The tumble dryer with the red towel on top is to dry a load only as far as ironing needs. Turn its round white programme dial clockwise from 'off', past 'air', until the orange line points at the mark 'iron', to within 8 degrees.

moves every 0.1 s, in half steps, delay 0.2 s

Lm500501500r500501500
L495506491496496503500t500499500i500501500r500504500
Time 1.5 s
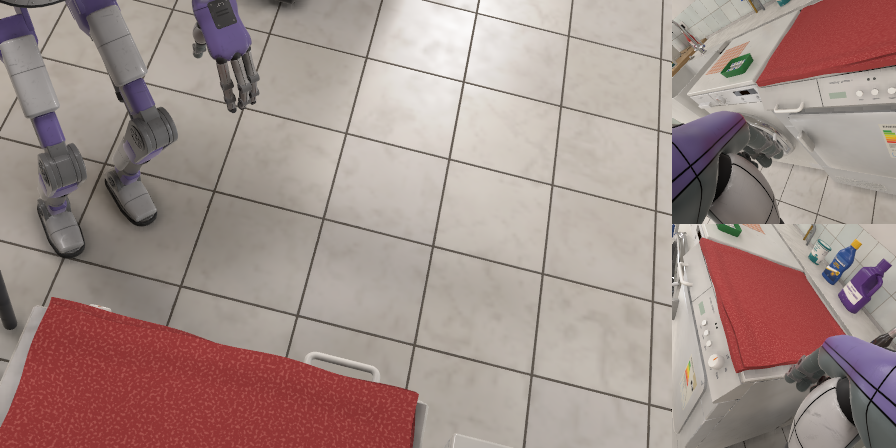C556 R404771450500600500553500415096t515488623i521606624m504606625r487607622e330747507 L494784499500600500446500584096t515512623i521394624m504394625r487393622e538752567

L484516480491492507500t500487503i500507502m500504500r500506500
L474528464484488512500t500498501i500502501m500503500r500502500
L466538451478484515500t500497500i500504500m500505500r500503500
L461544441473480519500t500497499i500505500m500505500r500505500
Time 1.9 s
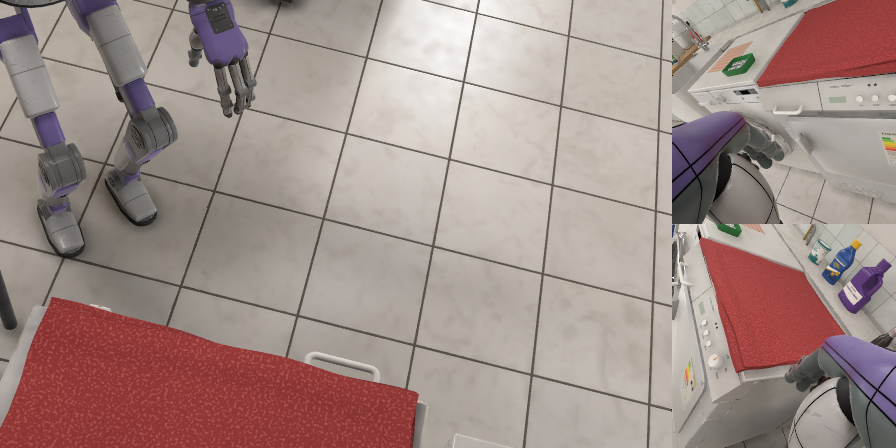C556 R404771450500600500553500415096t515488623i521606624m504606625r487607622e330747507 L492786496497600496443502582093t515505625i521398625m504396625r488398622e538753566

L458546436471478519500m500505500
L458548436471478519500t500495500i500505500m500505500r500505500e474538452
L456550436471478519500t500496500i500505500m500505500r500505500e472542452
L458550434471480519500t500494500i500504500m500505500r500505500e466546451
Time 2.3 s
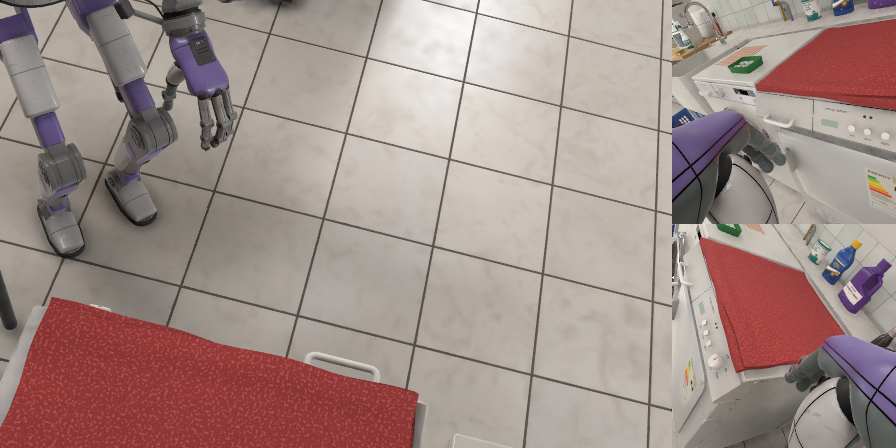C556 R404771450500600500553500415096t515488623i521606624m504606625r487607622e330747507 L483796482486596476431508572084t515502624i521404626m504402625r488403622e534761558

L456552432471480519500t500494500i500504500m500505500r500505500
L458550434473480519500t500494500i500504500m500505500r500505500
L458552434473478519500t500495500i500505500m500505500r500505500
L460550432471478519500t500495500i500504500m500505500r500505500e447556457
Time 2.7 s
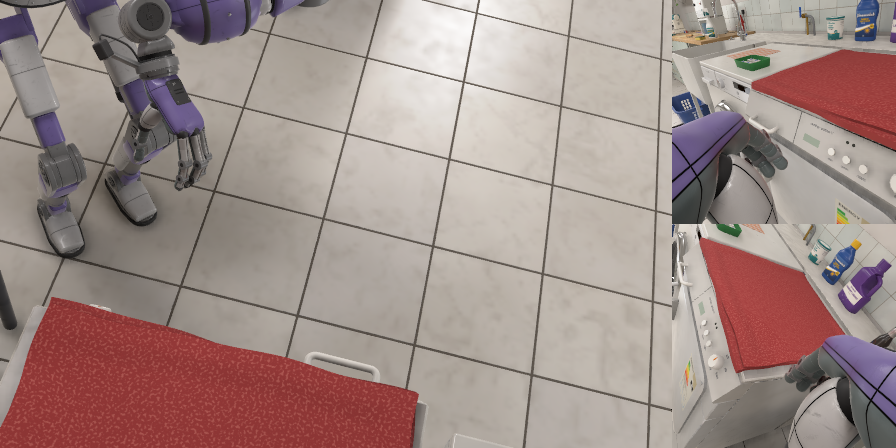C556 R404771450500600500553500415096t515488623i521606624m504606625r487607622e330747507 L474806467479587455420511559071t515495624i521410626m504409625r488410622e528770547

L461552430471478519500t500495500i500505500m500505500r500505500e443556460
L461552428471478519500t500495500i500505500m500505500r500505500e438558464
L463552429471478519500t500496500i500505500m500505500r500505500e432560467
L467550427471478519500t500496500i500505500m500505500r500505500e427572474
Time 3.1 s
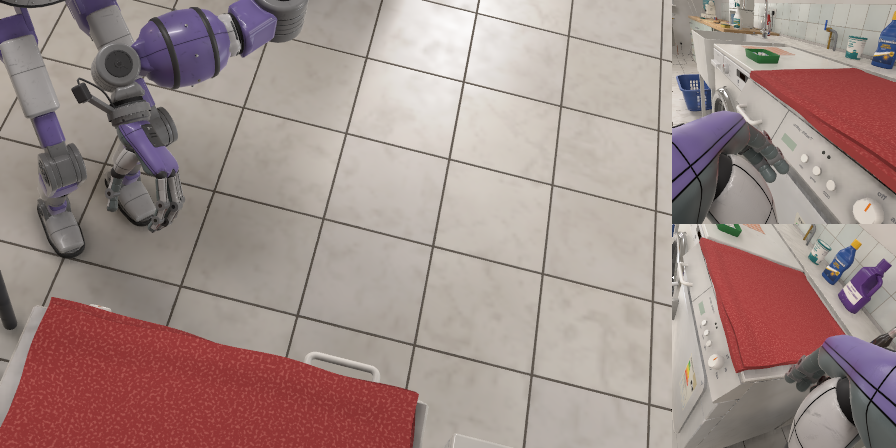C556 R404771450500600500553500415096t515488623i521606624m504606625r487607622e330747507 L465816452476573436410509543058t515489624i521416625m504415625r488416622e517782538

L471550428471478519500t500495500i500503500m500502500e417592485
L476548432476480517500t501483498i500509499m500505499e416582491
L482542437480484514500t499500500i500501500m500502500
L489532446485490508500t500505500
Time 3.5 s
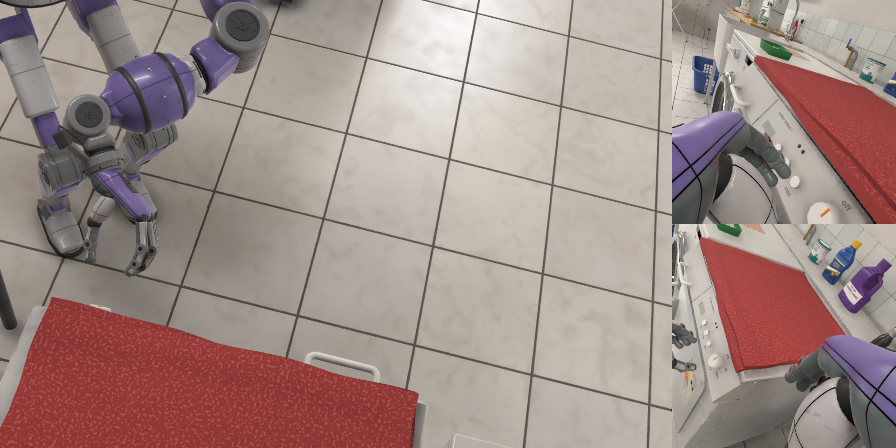C556 R404771450500600500553500415096t515488623i521606624m504606625r487607622e330747507 L459825438478558421405504529049t515484624i521421626m504420625r488421622e501797532

L492526455
L494520465
L497514475
L500508486
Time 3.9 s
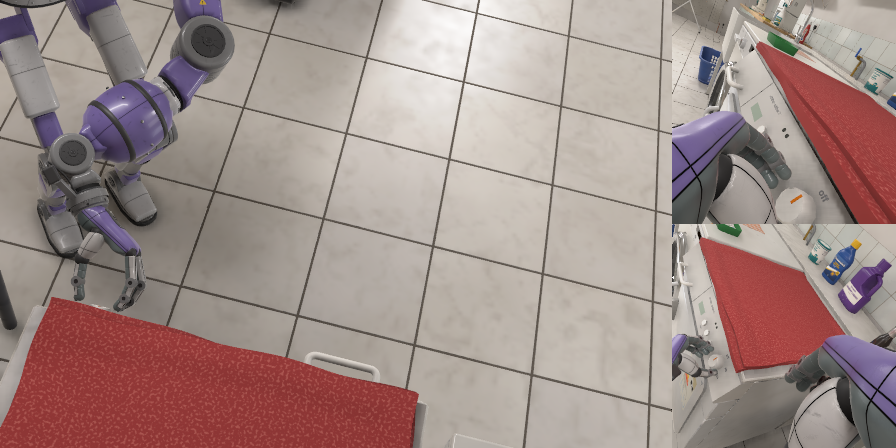C556 R404771450500600500553500415096t515488623i521606624m504606625r487607622e330747507 L456832425481547414402500522047t515484624i521422625m504422625r488422622e487804530

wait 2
Li500501500
Lt500494501i500506500m500506500r500506500
Lt500488501i500512500m500512500r500512500
Lt500488500i500511500m500511500r500511500
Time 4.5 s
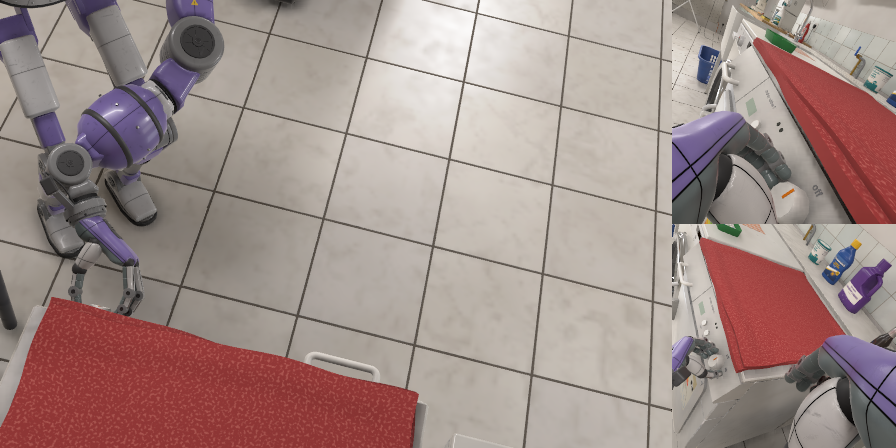C556 R404771450500600500553500415096t515488623i521606624m504606625r487607622e330747507 L455834423481547414402500522047t515485624i521422625m504422625r488422622e483804529

Lt500495500i500503500m500501500r500505500
Li500502499m500501499r500505500
Lt501481494i500512496m500507497
Lt503466487i499521493m500512496
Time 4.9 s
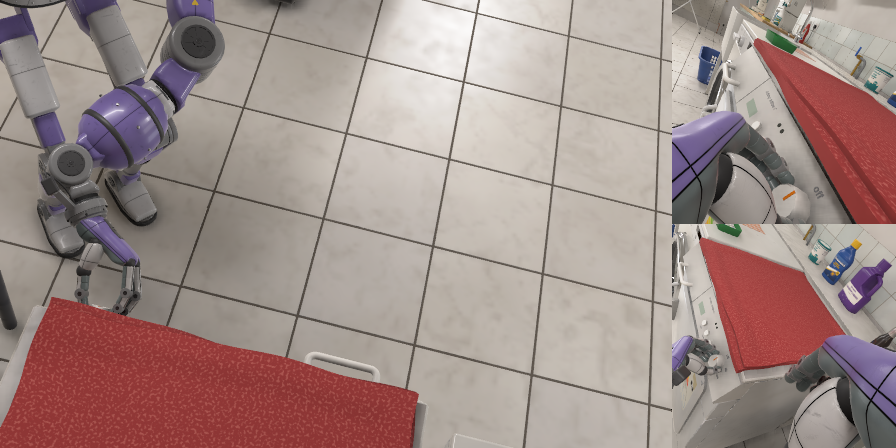C556 R404771450500600500553500415096t515488623i521606624m504606625r487607622e330747507 L456834423481547414402500522030t515476625i521431626m504430626r488433622e483804529

Lt505460481i499526491m501515495
hold
Li498526491m501516495r500501500
Lt504465484i497525491m500515495
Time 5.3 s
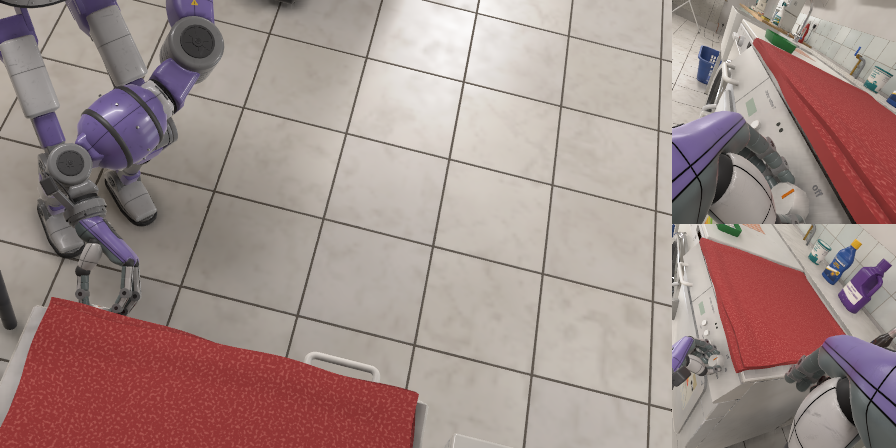C556 R404771450500600500553500415096t515488623i521606624m504606625r487607622e330747507 L455834423481547414402500522026t515472624i522432625m504430625r488437622e482804529

Lt503469487i498522493m500514495
Lt503474490i500519494m501512496
L500502500499504492500t503478493i500516496m501511497
L500502500495512479500t503480494i499515496m501510497e509510507
L498502500491524461500t501482494m501509497e519520512
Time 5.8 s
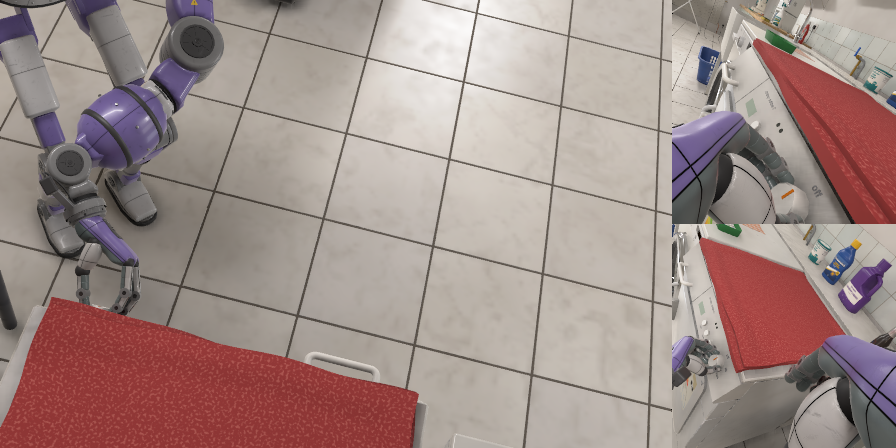C556 R404771450500600500553500415096t515488623i521606624m504606625r487607622e330747507 L455833423481547414402501522026t515472624i521432625m503430626r488438622e482804529

L498502500487534442500i499513496e526532519
L498502500485538431500t501483495m501508498e529534524
L498502502483540429500t501477493i499515496m501509497e533530522
L498502502483540429500t502471489i499518494m501511496e537522523
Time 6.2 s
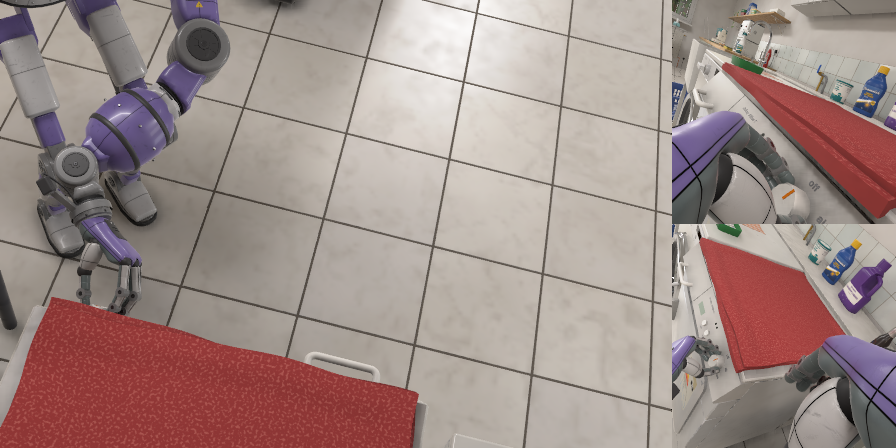C556 R404771450500600500553500415096t515488623i521606624m504606625r487607622e330747507 L455834423481548414410528535027t516473624i521432625m504431625r488438622e486808532

L498504502483542427500t503469488i499519494e538516521
L498502502485540430500t503470489e534510518
L498502502485540430500
L500502502485540430500e533490506
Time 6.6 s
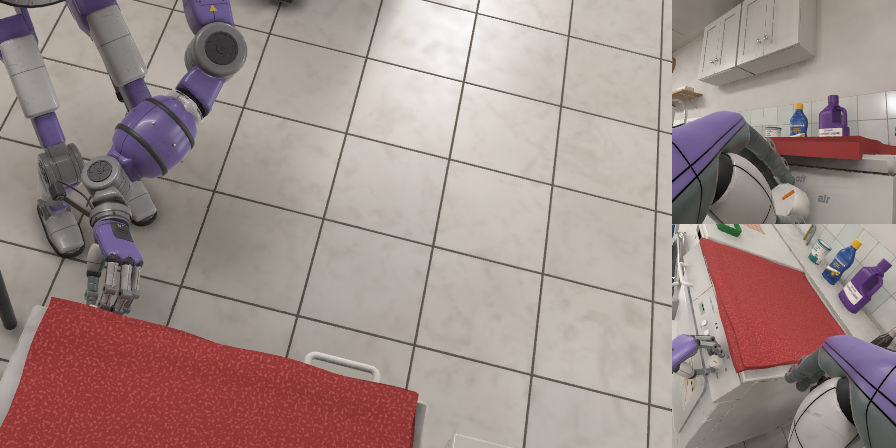C556 R404771450500600500553500415096t515488623i521606624m504606625r487607622e330747507 L455834423481547414450571550026t515473624i522433625m504431625r488438622e493813536

L500504502483542429500t503473491i499517495
L500504502485540431500t503474491i499516495m501510497
L500502500485540430500t503476492
L502502500488534438500t503477493i498515496
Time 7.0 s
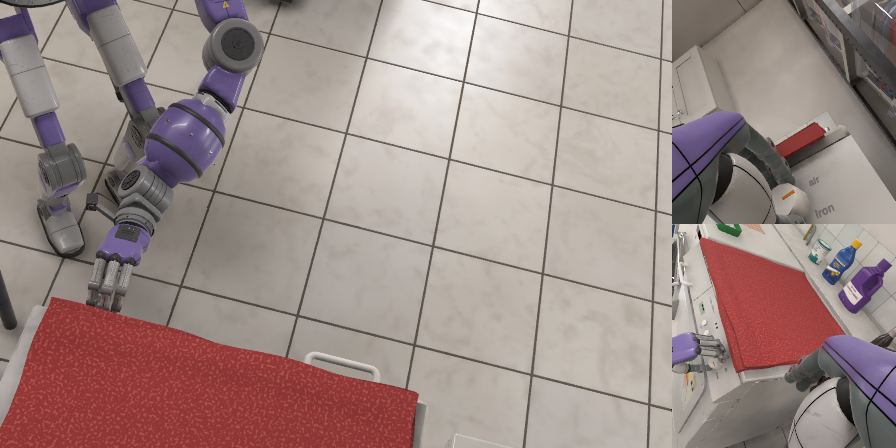C556 R404771450500600500553500415096t515488623i521606624m504606625r487607622e330747507 L455835423481547414507588547026t515473624i522433625m504431625r488438622e500811538

L502502500492526455500t503478493m500509497
L500502500495514473500e499480492
L500502500497506490500t502479494i499515496m501509497
hold
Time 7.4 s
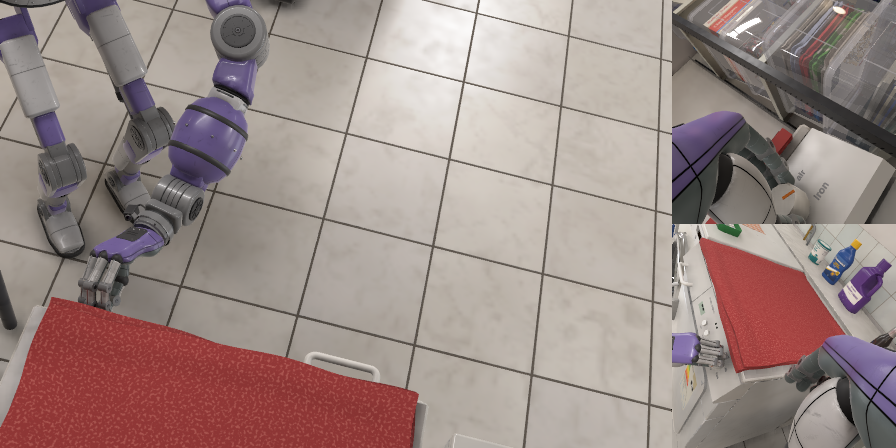C556 R404771450500600500553500415096t515488623i521606624m504606625r487607622e330747507 L455835424481547414550580533027t515473624i521432626m504431626r488438622e502799534

hold
Lt501483495i500512497m501507498
Lt500493498i500505499m500503499
Lt500501500i500499500m500499500
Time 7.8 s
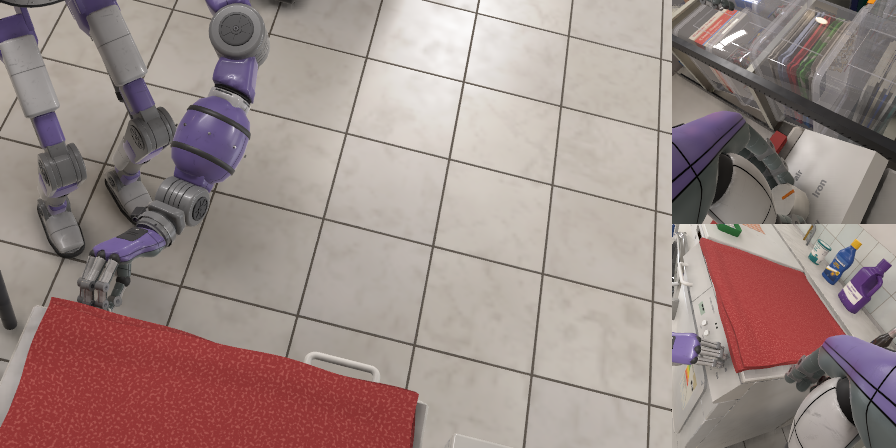C556 R404771450500600500553500415096t515488623i521606624m504606625r487607622e330747507 L456835424481547414558576529027t515473624i521432626m504431625r488438622e502799534

Lr500498500
Lt501502500i499498500m500499500r500497500
Lt501502500i499498500m500498500r500497500
Lt500506500i500496500m500496500r500494500
Li500495499m501495499r500490500
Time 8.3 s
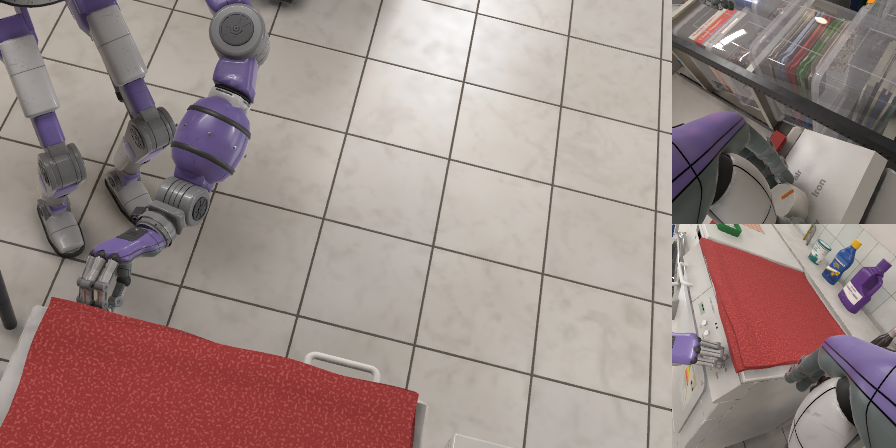C556 R404771450500600500553500415096t515488623i521606624m504606625r487607622e330747507 L456835424481547414558576529031t515475624i521429626m503428626r488436622e502799534

Li501498499
Lm501500500
L500498500t500503500i500498500m500500501r500496500
L502492512t500505500i500495500m500497500r500494500
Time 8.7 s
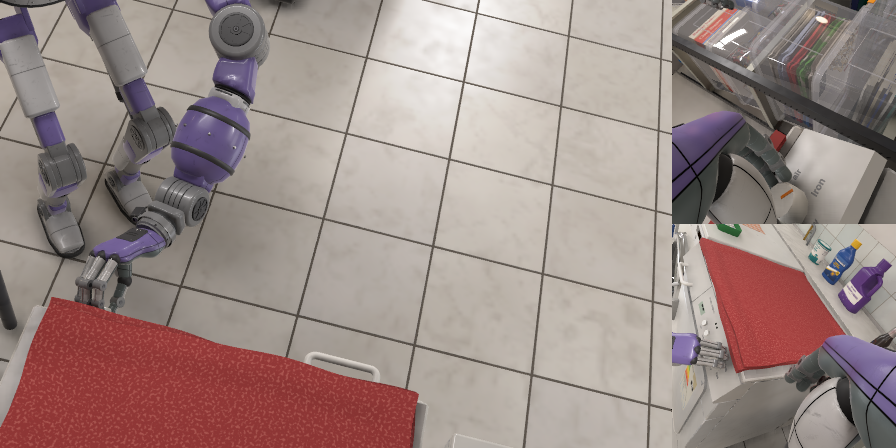C556 R404771450500600500553500415096t515488623i521606624m504606625r487607622e330747507 L456835424481547414558576529041t515480624i521425625m504423625r488427622e502799534

L506484529t500503500i500498500m500499500r500497500
L513472552t500506500i500494500m500494500r500494500
L517460573t500502500i500499500m500499500r500498500
L518452583t500507500i500494500m500494500r500494500
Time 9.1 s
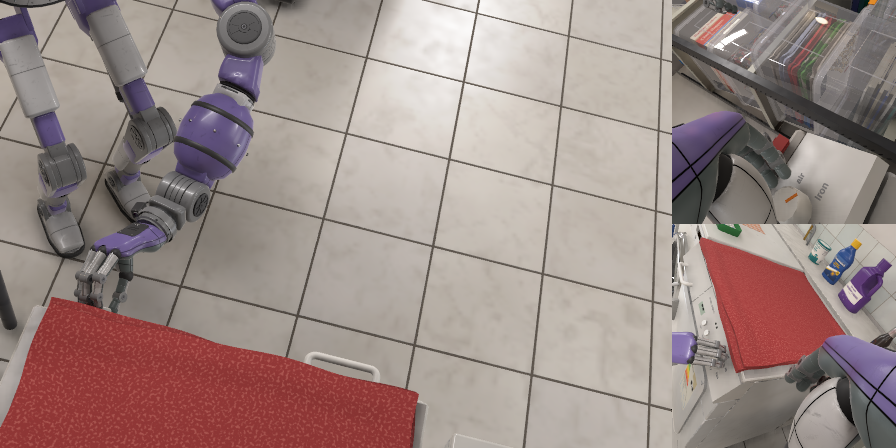C556 R404771449500600500553500415096t515488623i521606624m504606625r487607622e330747507 L456834425481547414558576529047t515484624i521422625m504422625r488421622e507799536

L517452585t500502500i500499500m500499500r500499500
L515462569t500506500i500494500m500494500r500494500
L511474552t500509500i500491500m500491500r500491500
L505484527
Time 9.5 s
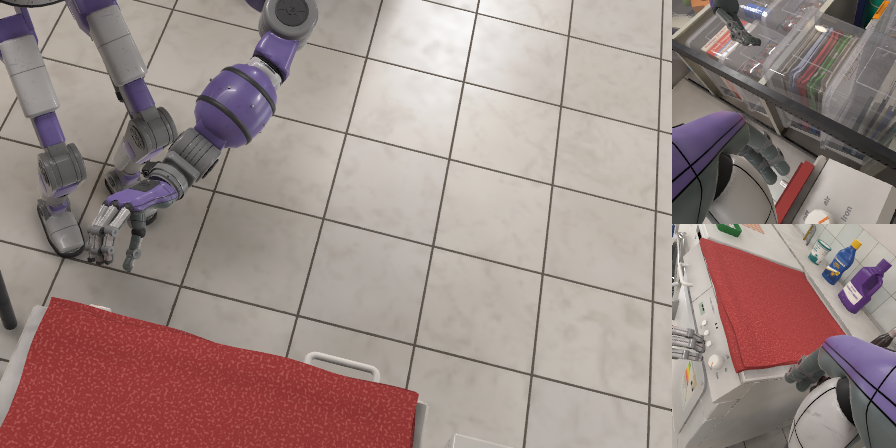C556 R404771450500600500553500415096t515488623i521606624m504606625r487607622e330747507 L459826440481547414558576529057t515489624i521417625m504417625r488416622e524800549

hold
hold
hold
hold
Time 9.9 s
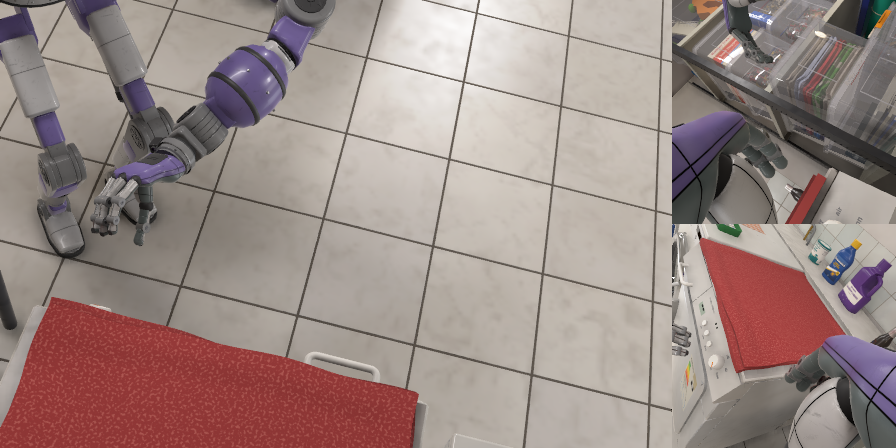C556 R404771450500600500553500415096t515488623i521606624m504606625r487607622e330747507 L461821449481547414558576529075t515498624i521408625m504408626r488408622e529799555

hold
hold
hold
hold
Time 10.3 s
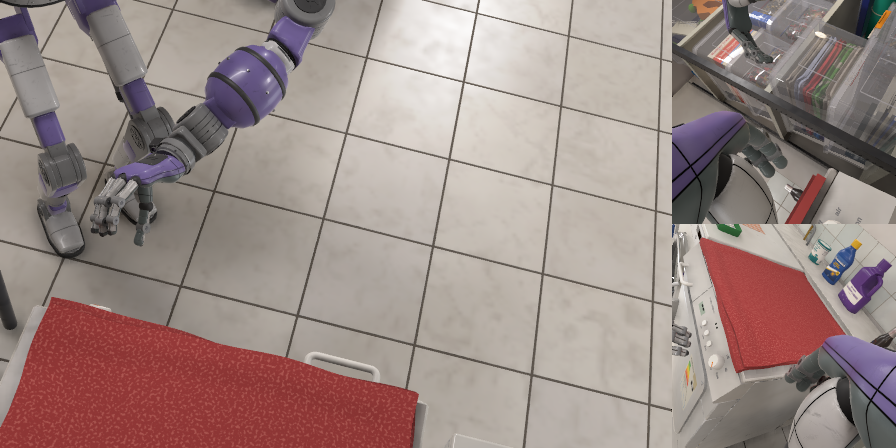C556 R404771450500600500553500415096t515488623i521606624m504606625r487607622e330747507 L461821449481547414558576529076t515499624i521408625m504408625r488407622e529799555

hold
hold
hold
hold
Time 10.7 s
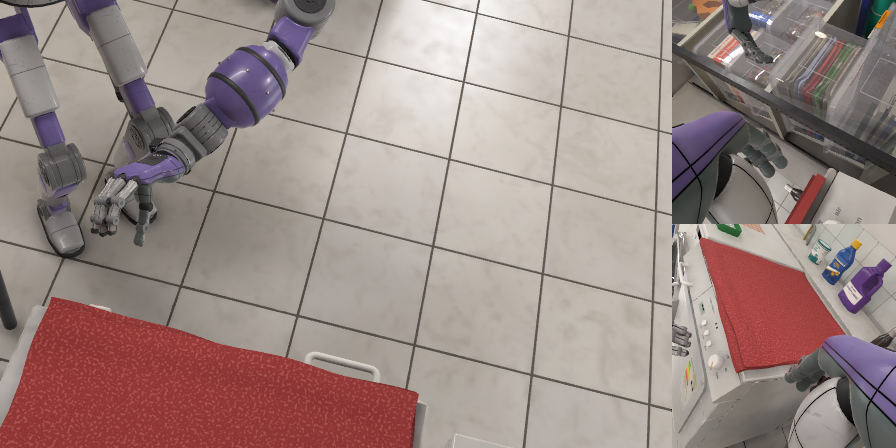C556 R404771450500600500553500415096t515488623i521606624m504606625r487607622e330747507 L461821449481547414558576529076t515499624i521408625m504408625r488407622e529799555

done
